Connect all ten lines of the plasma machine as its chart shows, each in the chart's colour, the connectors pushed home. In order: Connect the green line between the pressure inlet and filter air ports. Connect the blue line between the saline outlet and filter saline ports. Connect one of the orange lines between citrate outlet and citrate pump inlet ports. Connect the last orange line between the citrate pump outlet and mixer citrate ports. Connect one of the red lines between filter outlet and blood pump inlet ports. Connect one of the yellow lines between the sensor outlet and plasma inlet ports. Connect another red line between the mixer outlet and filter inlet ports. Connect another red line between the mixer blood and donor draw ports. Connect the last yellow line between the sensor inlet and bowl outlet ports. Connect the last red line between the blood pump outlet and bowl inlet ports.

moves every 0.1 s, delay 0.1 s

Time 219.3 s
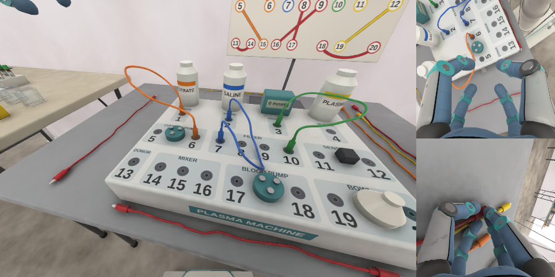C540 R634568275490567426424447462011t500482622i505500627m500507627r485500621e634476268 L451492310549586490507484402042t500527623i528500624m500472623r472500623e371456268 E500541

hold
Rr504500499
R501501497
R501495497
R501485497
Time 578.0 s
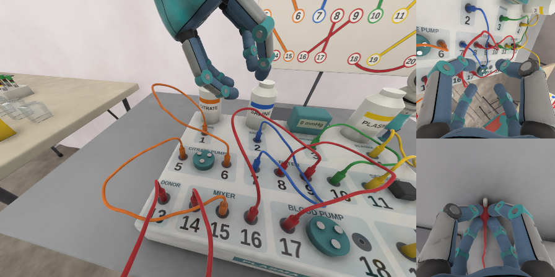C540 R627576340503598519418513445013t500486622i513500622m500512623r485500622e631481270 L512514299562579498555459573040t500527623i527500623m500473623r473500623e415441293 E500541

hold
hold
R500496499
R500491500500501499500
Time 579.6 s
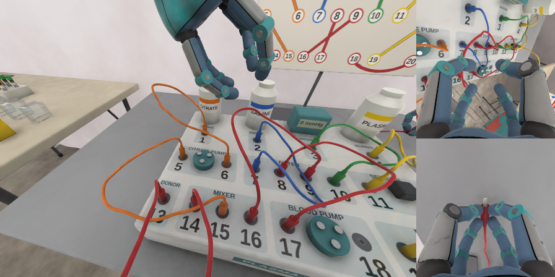C540 R662566335504598520417514447013t500486622i513500622m500512623r485500622e635481264 L512514299562579498555459573040t500527623i527500623m500473623r473500623e415441293 E500541

R520499468500509500500
R513500461500511500500
R510500457500512500500
R509500457501513500500
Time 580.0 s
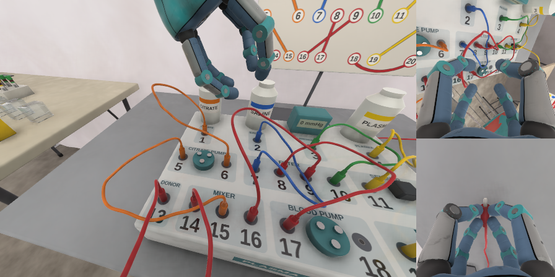C540 R671567323507598519411515457013t500486622i513500622m500512623r485500622e641478255 L512514299561579498555459573040t500527623i527500623m500473623r473500623e414441293 E500541

R509501457501513500500
R510501457500512501500
R510500458500512501500
R509501457500512500500i490499494m499488493r511499495
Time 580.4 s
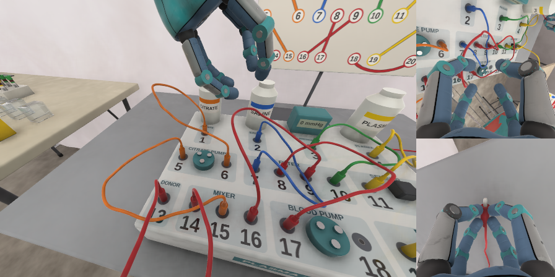C540 R676567304510598518404515475013t500486622i513500622m500512623r485500622e647470242 L512514299561579498555459573040t500527623i527500623m500473623r473500623e414441293 E500541

R509501457500511500500
R509501458500510500500i490499495m499488493r510499495
R509504460499508500500i490499495m499488494r511499495
R508507464499505501500i490499495m499488494r511499495
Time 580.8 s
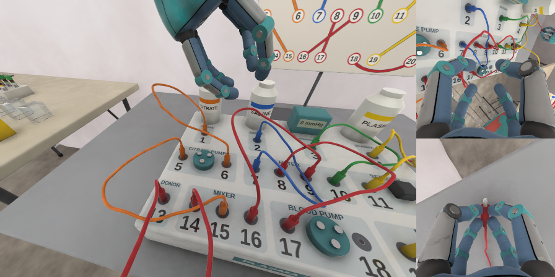C540 R680568285514598516401515492013t500486622i513500622m500512623r485500622e649463232 L512514299561579498555459573040t500527623i527500623m500473623r473500623e415441293 E500541

R506510474i490499495m499488494r510499495
R504513484500500500500i490499495m499488493r510499495
R502512493i490499495m499488493r510499495
R500507498i490499495m499488493r510499495
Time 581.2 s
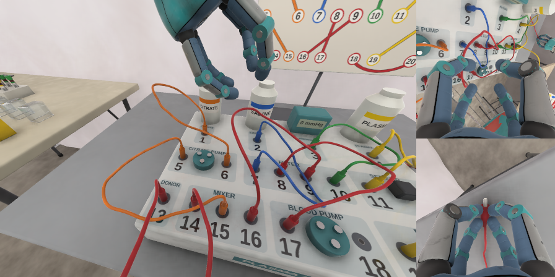C540 R683573274514598515401514496012t500486622i513500622m500512623r485500622e650463229 L512514299562579498555459573040t500527623i527500623m500473623r473500623e415441293 E500541

R500502500i490499495m499488494r510499495
Ri490499495m499488494r510499495
R500499500i490499495m499488494r510499495
Ri490499495m498488493r510499495
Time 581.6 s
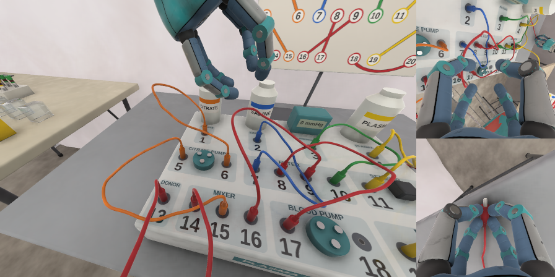C540 R683575273514598515401514496012t500486622i513500622m500512623r485500622e650465229 L512514299561579498555459573040t500527623i527500623m500473623r473500623e415441293 E500541

Rt500506497i492499496m499491495r508499496
Rt500502499i497500499m500497499r503500499
Rt500499500i501500500m500501500r499500500
Rt500498500i502500500m500502500r498500500
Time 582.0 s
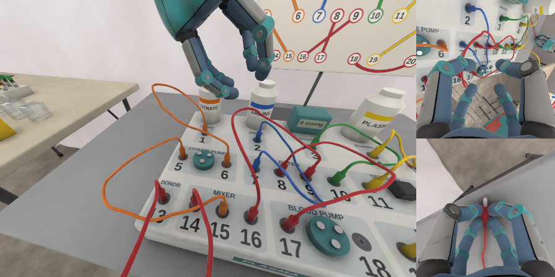C540 R683575273514598515401514496013t500486623i513500622m500512623r485500622e650465229 L512514299561579498555459573040t500527623i527500623m500473623r473500623e415441293 E500541

Rt500496500i504500500m500504500r496500500
Rt500495500i506500500m500506500r494500500
Rt500493500i508500500m500510500r494500500
Ri507500501r495500501
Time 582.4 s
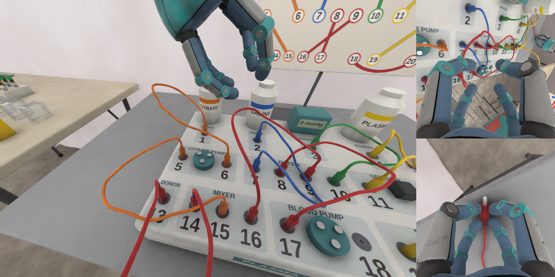C540 R683575273514598515401514496019t500482622i516500622m500515623r482500622e650465229 L512514299561579498555459573040t500527623i527500623m500473623r473500623e415441293 E500541

Rt500496501r496500501
hold
hold
R500495499
